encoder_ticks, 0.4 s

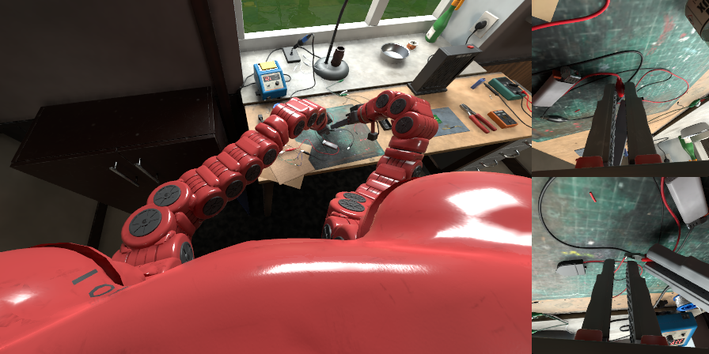R joints 20 15 26 21 76 -36 -18, 611 -399 20, 47 26 -84, -18 96 20, 12. L joints 3 25 -30 4 -6 -19 -29, 600 -357 13, 29 -57 -77, 96 21 21, 9. Torso joints 506. Camera 146 -14 590, 44 -8 -89, -18 -98 0
2273,2219,2344,2291,2914,1634,1847,12,2086,2336,1703,2091,1977,1826,1722,9,506

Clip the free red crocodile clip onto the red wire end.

2271,2219,2344,2291,2912,1634,1848,12,2086,2336,1703,2091,1977,1826,1722,0,506
